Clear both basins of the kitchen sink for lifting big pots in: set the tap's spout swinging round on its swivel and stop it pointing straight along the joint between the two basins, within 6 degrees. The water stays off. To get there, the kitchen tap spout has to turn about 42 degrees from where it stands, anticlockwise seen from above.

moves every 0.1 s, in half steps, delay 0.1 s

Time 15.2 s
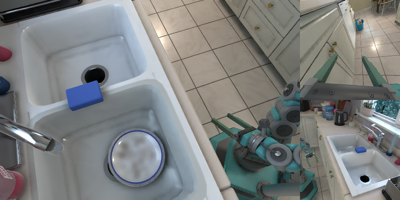C565 R565695318447546572584539537080e637643311

hold
R500494500
R500484500e500484500
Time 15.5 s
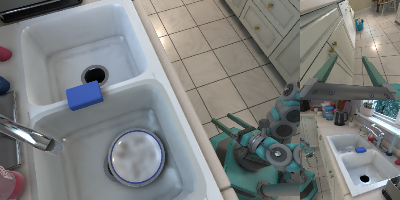C565 R565695318447546572584539537080e637643311

R499470502e500468500
R499458502e500458500
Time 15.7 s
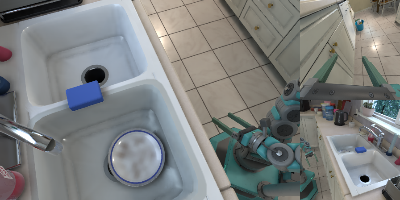C565 R565692318447545572584539537080e637642311

R499448502e500456503
R500450500e500456503
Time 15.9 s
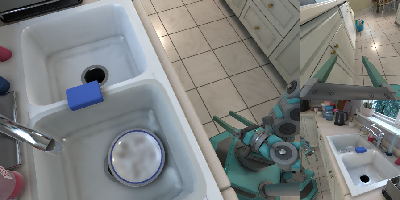C565 R565687318447545572584539537080e637637311

R500456500e500458500
R500460500e501460498
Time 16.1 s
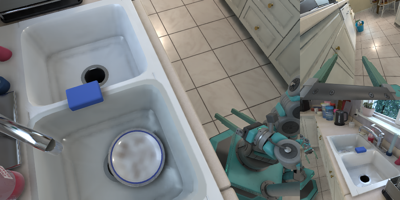C565 R565682318447546572584539537080e637632312

R499460502e500460500
R499460502e500460500
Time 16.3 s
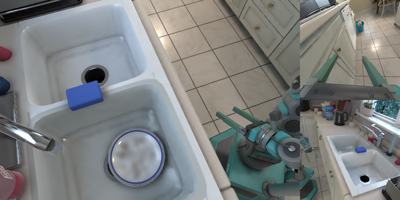C565 R565677318447546572584539537080e637628311

R499462502e500460500
R500462500e500460500
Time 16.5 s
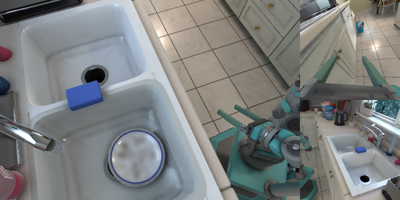C565 R565673318447545572584539537080e637623311

R500466500e501460498
R499476502e501466496
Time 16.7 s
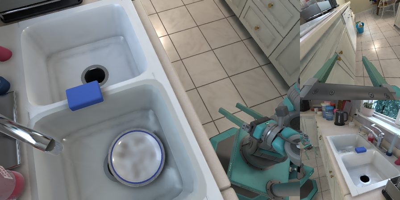C565 R565669318447545572584539537080e637619311

hold
hold
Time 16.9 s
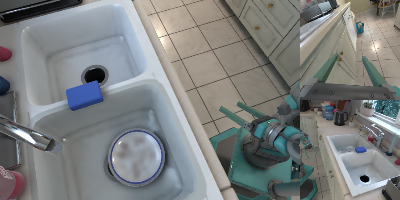C565 R565667318447545572584539537080e637615311

hold
hold
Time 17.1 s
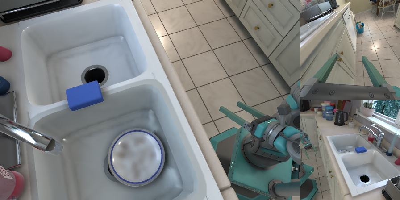C565 R565667318447545572584539537080e637614311

hold
R499490504496500502500e511500505
R496480509492500504500e526500509
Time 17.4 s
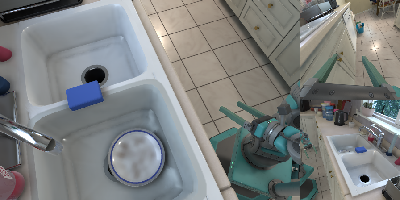C565 R565667318447545572584539537080e637614311

R491464516485500507500e545500510
R486448520477500511500e552496513
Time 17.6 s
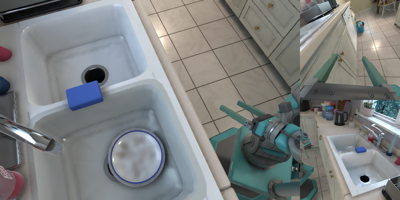C565 R564665319447547571584541536080e640614312

R480436520472500515500e544490521
R475428521470502518500e536484518
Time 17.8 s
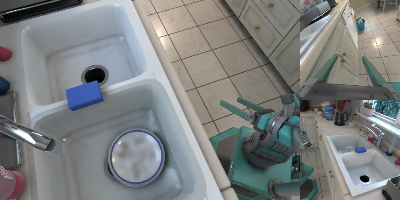C565 R563659320445551567582547532080e645614313

R470428515467502518500e530482506
R469430510467504518500e513480509
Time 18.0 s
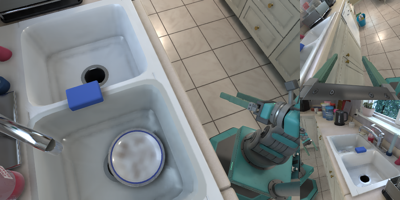C565 R560652322443554561580555525080e648612315

R463432503467504518500e492478519
R460434498467504518500e479478522
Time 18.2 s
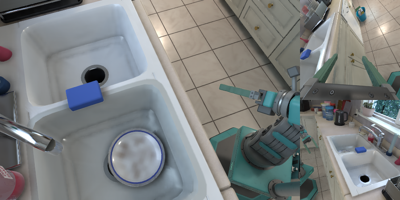C565 R557644323441558555576562516080e650610316

R459440493467506516500
R455442487467506516500
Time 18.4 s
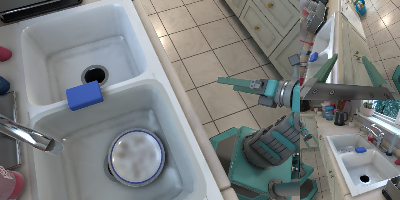C565 R553637323438561549572569506080e647607318

R452446481467508516500
R450448477467508516500
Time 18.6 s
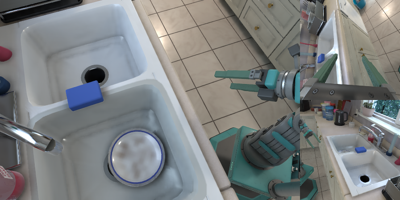C565 R548630322436564543569572495080e644604319

R447450472467508516500
R444454468467508516500
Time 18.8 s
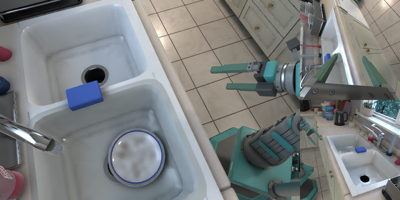C565 R543624320434565537565575484080e640602319

R444458465465510514500
R442458461465510514500
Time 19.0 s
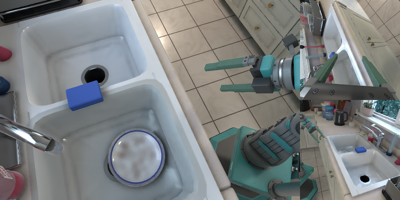C565 R537619316431566531560575472080e635599317

R438462456466510513500
R438464456466510513500
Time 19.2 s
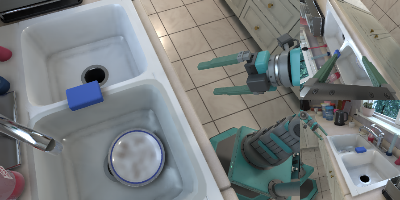C565 R531615312429566525555573460080e630597315

R435470454466510513500
R435470454466510513500
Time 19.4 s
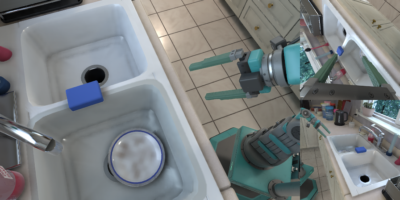C565 R525610308427566519550570449080e624596312

R433472450466510513500
R430474447466510513500
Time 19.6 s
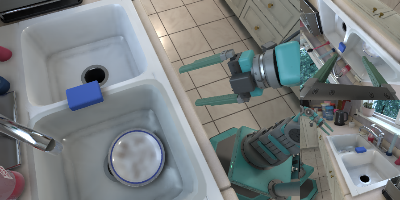C565 R518607303425565514545565439080e618595309

R427478448465510512500
R425480447465510512500
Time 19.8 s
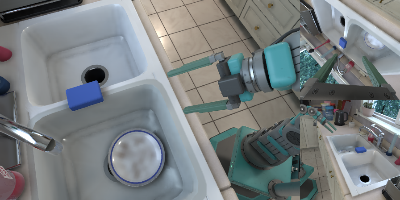C565 R510604297423563510539559429080e612594305

R424482448465510512500
R424486448466508510500
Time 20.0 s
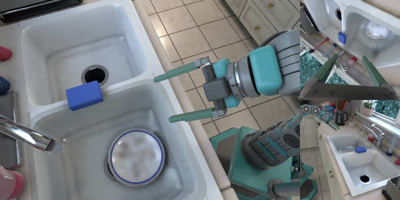C565 R502602292421561505534550421080e605594302

R423490450467508511500
R420490448466508513500
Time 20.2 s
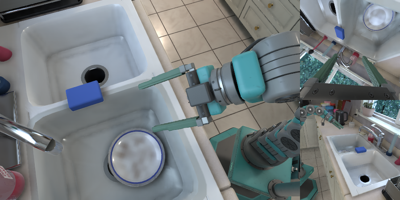C565 R494600286419559500530541414080e597595298

R418492449465508512500
R418498454466508510500
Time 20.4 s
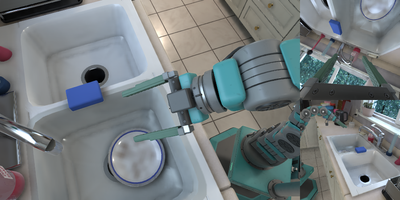C565 R485599281416555496525531408080e591597295

R420498460467506511500
R428500463470504511500
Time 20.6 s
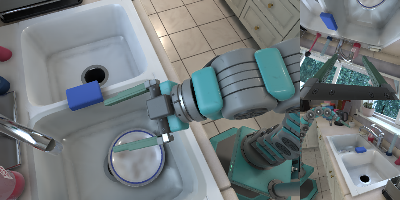C565 R476598277415552492521520404080e583599292

R439502471474504509500
R452500481480504508500
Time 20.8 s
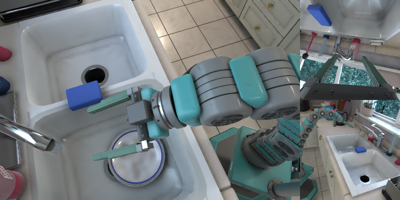C565 R467599273413548488519510402080e577602290

R468502487488502506500
R484502491493500503500e484512491
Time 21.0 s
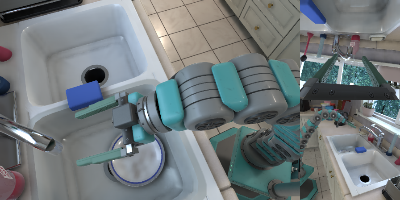C565 R462599271411544486517503401080e572604288

R495498497e490506493
R500498500499500502500e498504496
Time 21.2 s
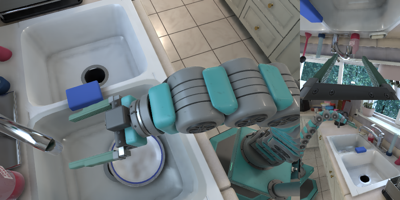C565 R459599270411543485517500401080e570605287

hold
hold
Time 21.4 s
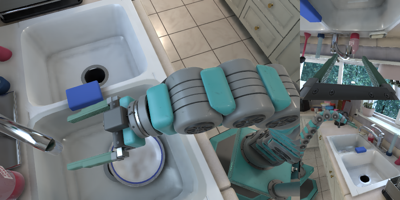C565 R459599269411543485517500401080e570606287

R502498501
hold
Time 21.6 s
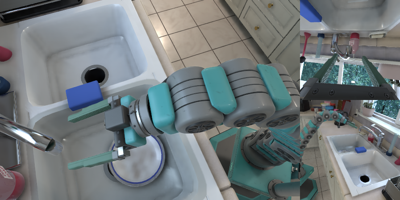C565 R459599270411542485517500401080e570606287

hold
R504496501
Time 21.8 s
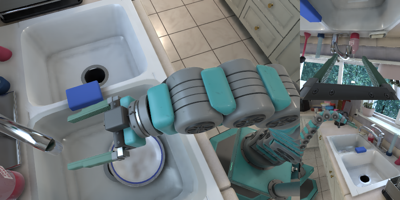C565 R459599269411543485517500401080e570606287

R506496502
hold
R503496502
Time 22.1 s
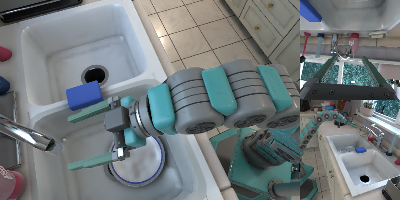C565 R459599269411542485517500401080e570605287

hold
hold
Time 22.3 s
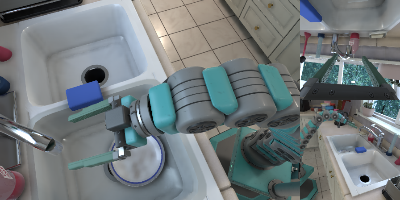C565 R459599270411542485517500401080e570605287

R494504501
R483512500
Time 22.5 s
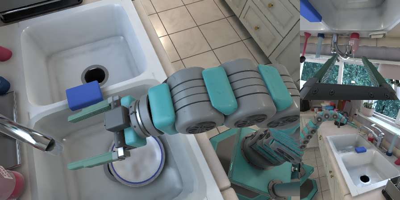C565 R459599269411543485517500401080e570605287

R468520500
R461524499500500500493
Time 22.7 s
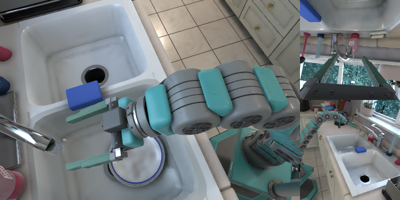C565 R457600269411543485517500401080e569607286

R456526496
R457526494500500500460
